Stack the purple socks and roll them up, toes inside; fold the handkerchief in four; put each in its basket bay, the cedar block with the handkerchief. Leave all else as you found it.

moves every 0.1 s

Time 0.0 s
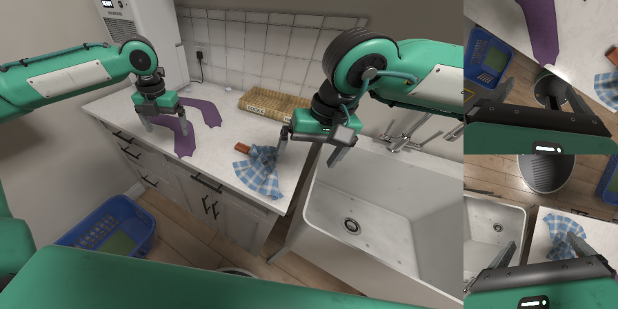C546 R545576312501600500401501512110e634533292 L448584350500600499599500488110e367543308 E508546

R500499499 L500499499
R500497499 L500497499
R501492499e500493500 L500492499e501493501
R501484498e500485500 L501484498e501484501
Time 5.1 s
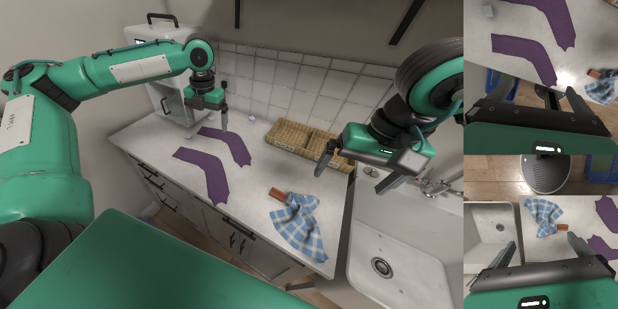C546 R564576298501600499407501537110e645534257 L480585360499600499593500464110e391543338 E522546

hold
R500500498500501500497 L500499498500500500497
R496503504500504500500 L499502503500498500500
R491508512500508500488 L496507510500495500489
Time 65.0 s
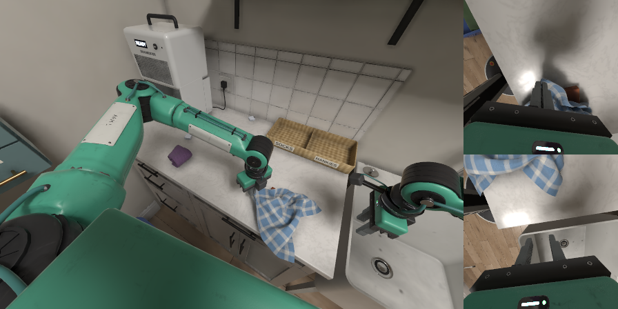C546 R595623292500600500551500586035e659551226 L516635327500600500583500555002e430558355 E522546

L465500525500486500500e460497492
L473500518500490500500
L483499512501494500500
L492499505
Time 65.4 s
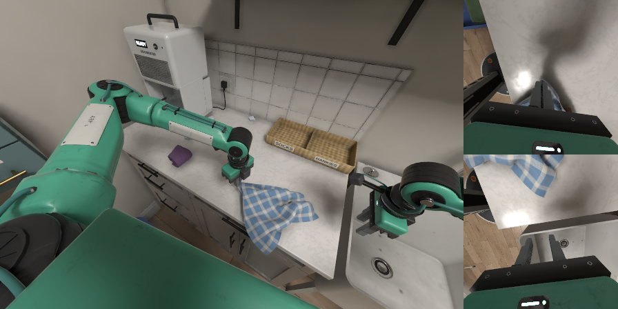C546 R595623292500600500551500586035e659551226 L505635335500600500574500568002e416557352 E522546

L498499501500499501500
hold
hold
hold
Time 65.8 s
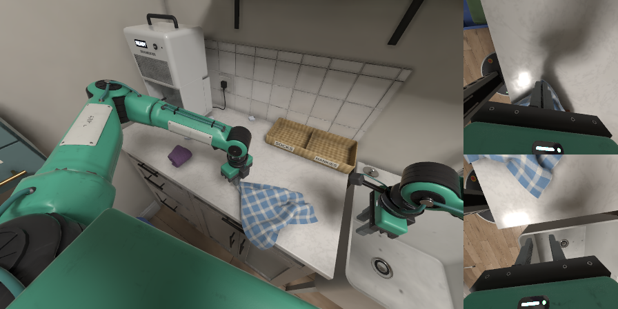C546 R595623292500600500551500586035e659551226 L504635336499600500573501568002e416557352 E522546

hold
hold
hold
hold
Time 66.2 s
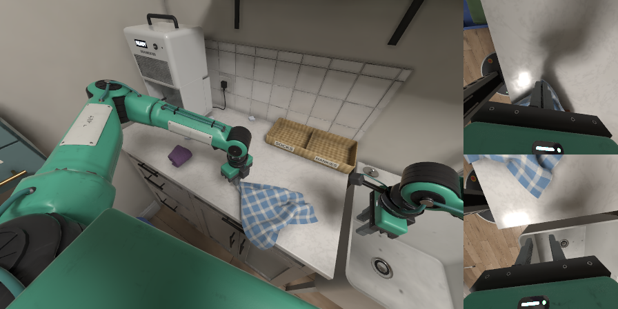C546 R595623292500600500551500586035e659551226 L504635336499600500573501568002e416557352 E522546

hold
R492499501500502500500 L499499504500501499500
R483498505500505500500 L498499511500502499500
R470497510500509500500 L498500521500505500500
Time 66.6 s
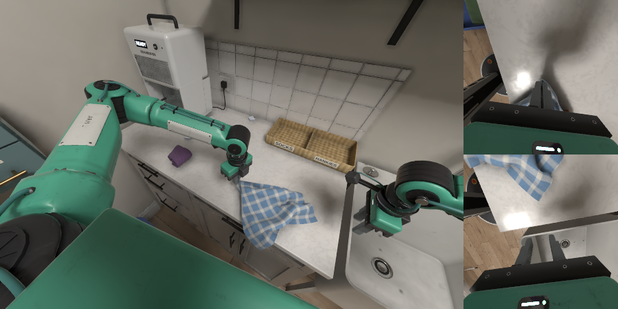C546 R591623293500600500554500584035e658551231 L504635338500600500574500567002e415557352 E522546

R459497513499512500500e486493549 L498500529500507500500
R452497515499514500500e481492556 L498499534501508500500
R449497516500515500500e475493558 L498499536501509500500
R449498516501516500500e473495555 L498499535500510500500
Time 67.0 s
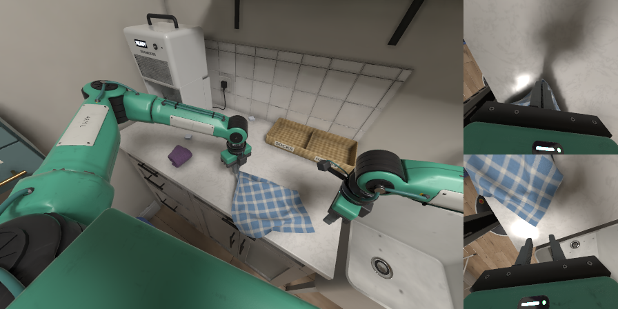C546 R572622299500600500570500571035e650547253 L504635352499600500582500557002e414557351 E522546

R450498516501516500500 L498498534500509500500
R450499515500515501500 L498498535501509500500
R451500515500515501500 L499499535501509500500
R451502516500515501500 L499499535501509500500e507498502
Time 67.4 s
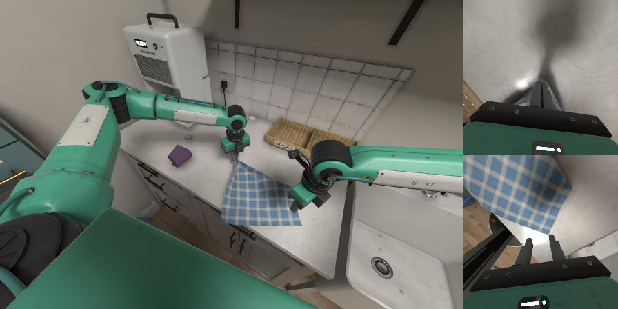C546 R551622306501600500585500553035e635547275 L503635368500600500589501545002e415557351 E522546

R451505515500515500500e458502542 L499499534501509500500
R453508514500515500500e460505537 L499498532500509500500
R457509513501513501500e463507530 L499499529500508500500
R469508509501510501500 L500499522501506500500
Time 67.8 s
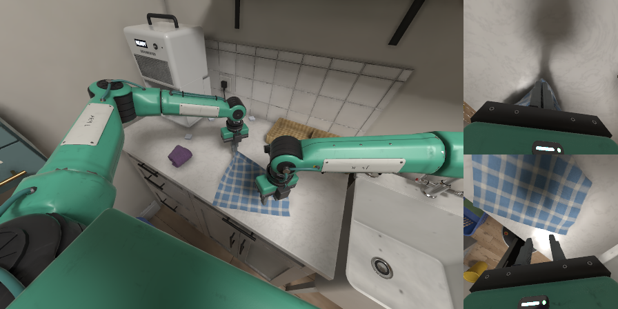C546 R530625313500600500594500533035e618548291 L503635383500600499594501533002e418557352 E522546

R481505505500506500500 L501499513501504500500
R492501501 L501498505
hold
R501499499
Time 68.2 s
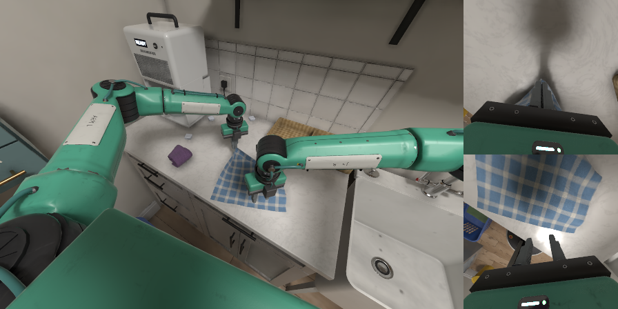C546 R525626315501600499596500528035e612549295 L503635387500600500596500530002e419557352 E522546

hold
hold
hold
R501500498 L501499498
R502500497 L502499498
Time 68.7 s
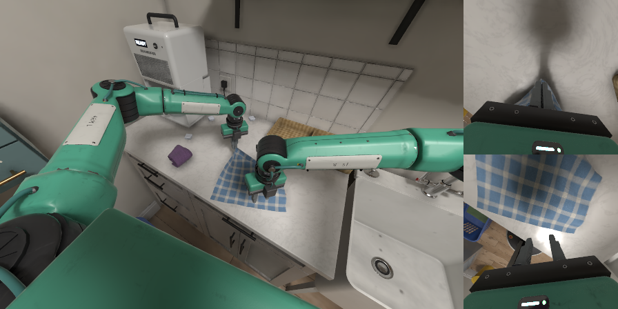C546 R525627315500600499596500528035e613549295 L503635387500600500595500530002e419557352 E522546

R502499498
hold
hold
hold
R492501501500504500500
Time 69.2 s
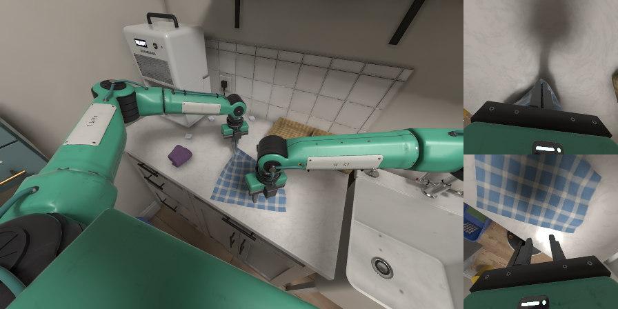C546 R525626315500600499596500528035e613549294 L503635387500600500595500530002e419557352 E522546

R482503504500508500500
R467506508500512500500
R455508512500517500500
R448510514500519500500
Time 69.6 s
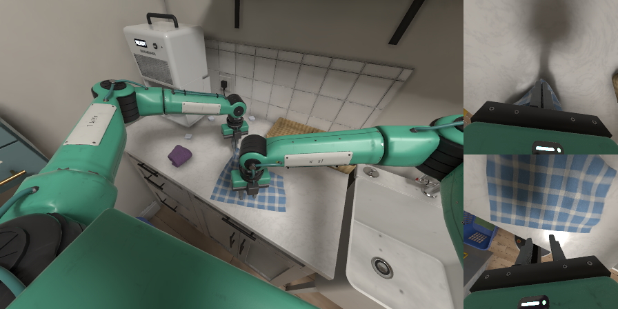C546 R515629318501600499599500514035e600552302 L503635387500600500595500530002e419557353 E522546

R446510514501520500500
R448510514501520499500
R452509513500519500500 L501498498
R464506509500514500500
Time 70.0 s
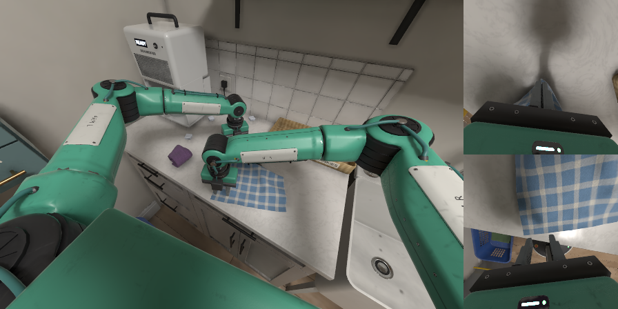C546 R490634325502600499598498481035e577557308 L503635386500600500595500530002e420557352 E522546

R477504506501509500500
R489502502
R498499499501501501500
R501499499
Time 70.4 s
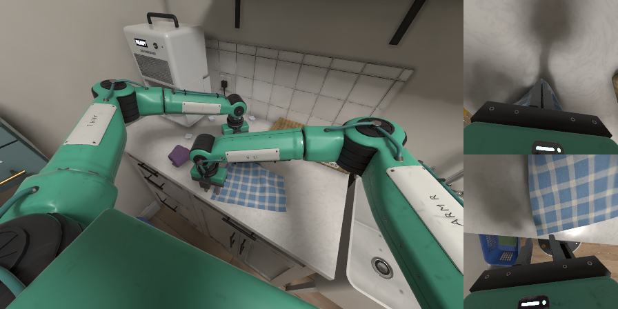C546 R483635327502600499596498473035e571559309 L503635386500600500595500530002e420557352 E522546

R501499499
hold
hold
R501503499
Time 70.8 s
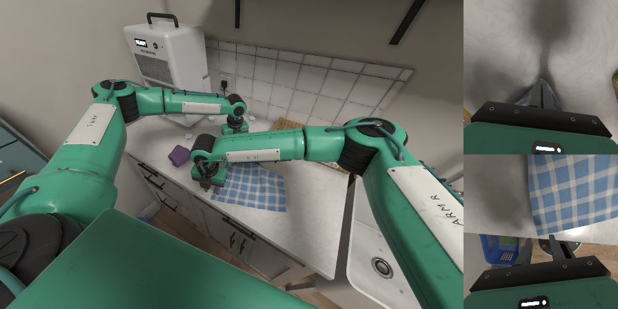C546 R483635327501600500596499473035e571559309 L503635386500600500595500530002e420557352 E522546

R501508500
R501515500
R501519500
R501519500
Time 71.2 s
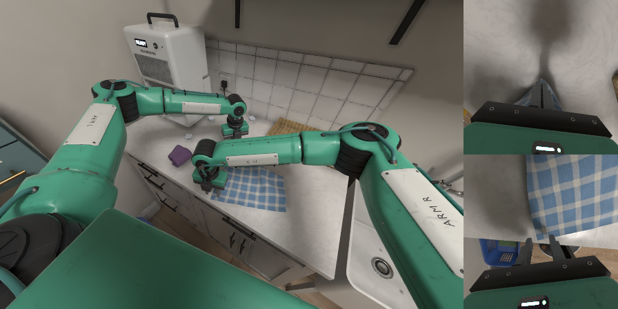C546 R483642327501600500596498473035e570562309 L503635386500600500595500530002e420557352 E522546

R501517500
R501512499
R500506498500500500489
R501502498
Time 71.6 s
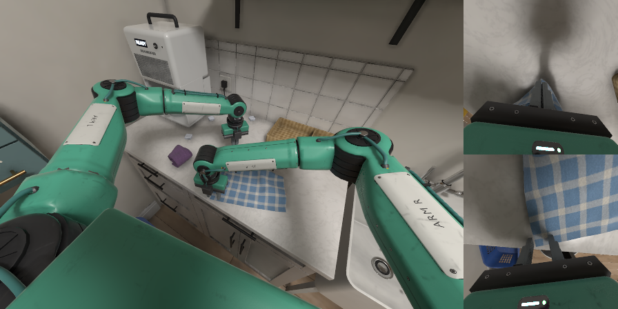C546 R483647328502600500596498473024e569565309 L503635387500600500595500530002e420557353 E522546

R502502498500500500490
R503502498500500500490
R503502498500500500493
R504502497500500500493
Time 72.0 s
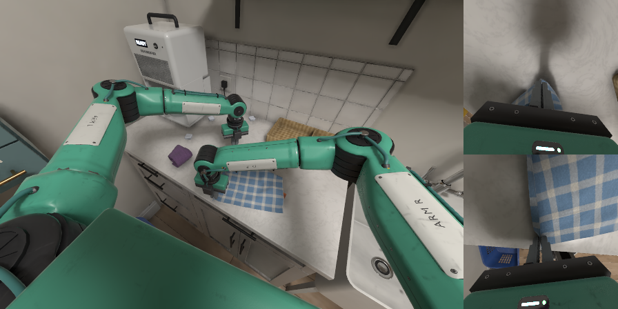C546 R484647328502600500596498473004e570565309 L503635387500600500595500530002e420557353 E522546

R503502497500500500495
R502500498
R501498498
R501497498
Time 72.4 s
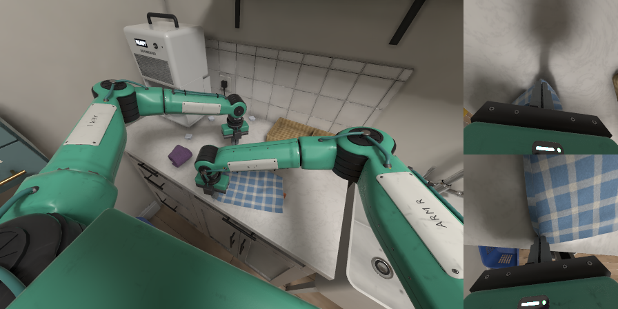C546 R485646327502600500596498473002e571565309 L503635386500600500595500530002e420557352 E522546

hold
hold
hold
hold
R503492498501497500500 L501493500501499499500
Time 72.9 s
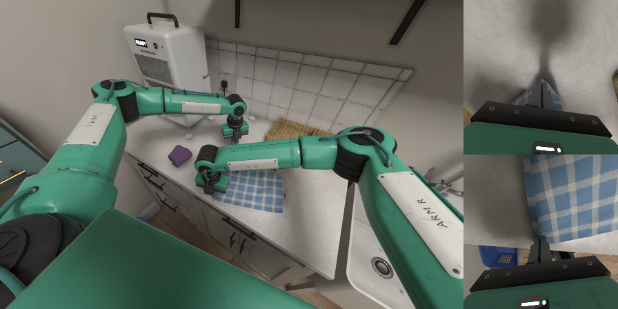C546 R485646327502600500596498473002e571564309 L503635386500600500595500530002e420557352 E522546

R507484498501492499500 L502486501502496499500
R514473499502487498500 L505476502503493498500
R521464499504483497500 L507468503504491497500
R528460500504481497500 L508465505504490497500
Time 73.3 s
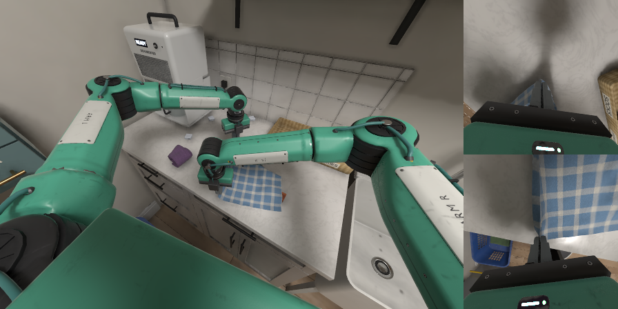C546 R490635328504600504599496490002e576556308 L505625388502600504592496539002e418553352 E522546

R532461501503481497500 L510466506504490497500
R536463502503482496500 L511469507504490497500e505486500
R539465503502483496500 L511470507504490496500e506485500
R540468504502485496500 L510472506503491496500
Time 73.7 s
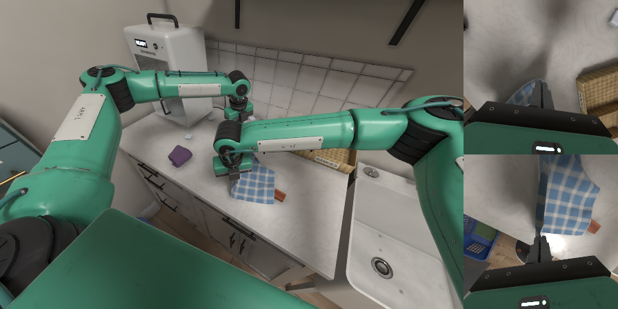C546 R505620329507599510598491518002e590544304 L509612391506599510585489552002e419547352 E522546

R541469505502485496500 L510473505503492497500
R541469506502486496500 L511473505503492497500
R542471506502486496500e532480480 L512475504503492497500
R543472507502487496500 L512476503503493497500
